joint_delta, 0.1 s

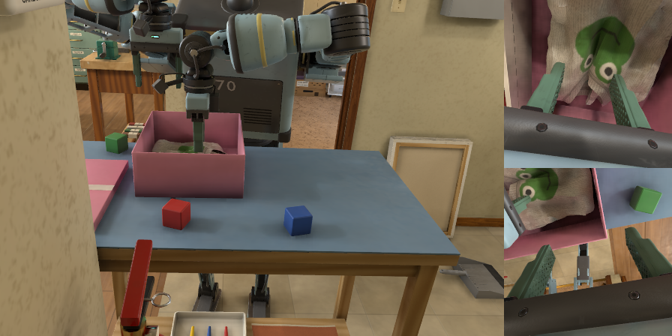R joints 146 42 -88 125 117 -95 75, 369 -155 183, -1 -1 -100, 16 -99 0, 81. L joints 137 5 -102 97 106 -79 7, 430 -45 67, 0 1 -100, -99 -15 -1, 52. Torso joints 365. Base. Camera 1311 147 434, -90 -7 -43, -10 99 5

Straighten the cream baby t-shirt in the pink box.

R499500499501499501500500 L498497485502497516500500 B500500500
